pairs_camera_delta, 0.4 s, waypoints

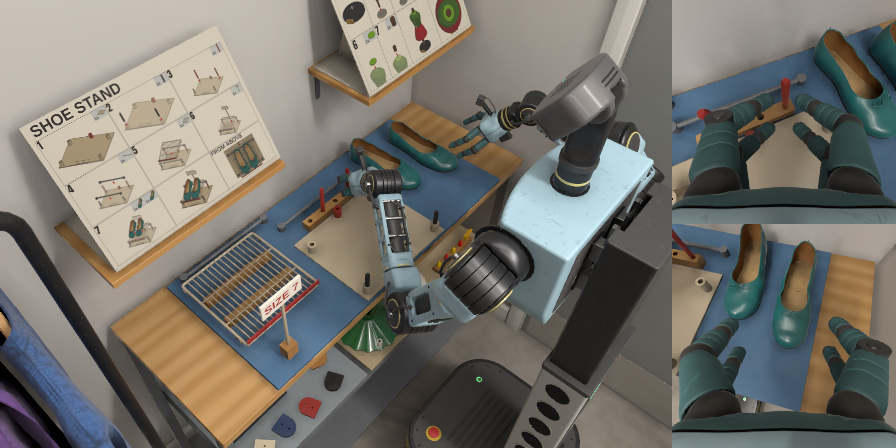R 354 -237 1671, -61 22 76, 47 -67 57, 93, tips 19 -55 131, 19 54 131, -19 54 131, -19 -54 131. L 47 -115 1609, -29 -10 95, 92 -30 25, 21, tips 19 19 131, 19 -18 131, -19 -18 131, -19 18 131. Base. Camera 1253, -2 -66 -75

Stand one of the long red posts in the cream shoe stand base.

R: position x=+0 y=+0 z=+0 grip=+1 thumb thumb_x=+0 thumb_y=+0 thumb_z=+0 index index_x=+0 index_y=+0 index_z=+0 middle middle_x=+0 middle_y=+0 middle_z=+0 ring ring_x=+0 ring_y=+0 ring_z=+0 | L: position x=-11 y=-7 z=+36 rotation rx=+0.0 ry=+0.4 rz=-0.3 grip=+1 thumb thumb_x=+0 thumb_y=+0 thumb_z=+0 index index_x=+0 index_y=+0 index_z=+0 middle middle_x=+0 middle_y=+0 middle_z=+0 ring ring_x=+0 ring_y=+1 ring_z=+0
